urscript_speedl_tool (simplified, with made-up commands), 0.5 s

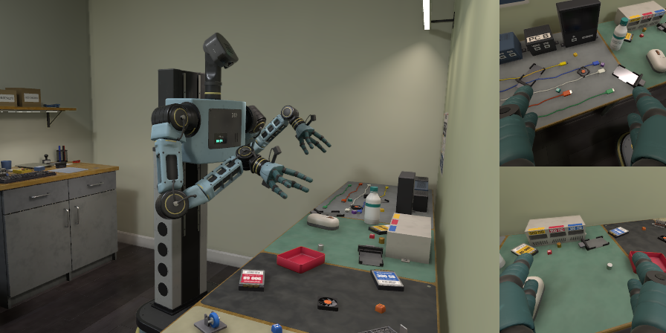R 155 235 1194, 74 34 -58, -62 0 -79, 112, tips 19 -66 131, 19 66 131, -19 66 131, -19 -66 131. L 304 154 1685, 53 67 -52, -71 1 -71, 112, tips 19 66 131, 19 -66 131, -19 -66 131, -19 66 131. Base. Camera 386, 0 14 99, 100 -2 0

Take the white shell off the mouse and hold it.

right: speedl(in_tool([0.000, 0.001, -0.002, 0.00, 0.00, 0.00]), a=5)
right: rq_move(0)
right: set_thumb([0.000, 0.000, 0.000])
right: set_index([0.000, 0.000, 0.000])
right: set_middle([0.000, 0.000, 0.000])
right: set_ring([0.000, 0.000, 0.000])
left: speedl(in_tool([-0.002, 0.002, -0.003, 0.00, 0.00, 0.00]), a=5)
left: rq_move(0)
left: set_thumb([0.000, 0.000, 0.000])
left: set_index([0.000, 0.000, 0.000])
left: set_middle([0.000, 0.000, 0.000])
left: set_ring([0.000, 0.000, 0.000])
set_base([-0.044, 0.079, 0.301])
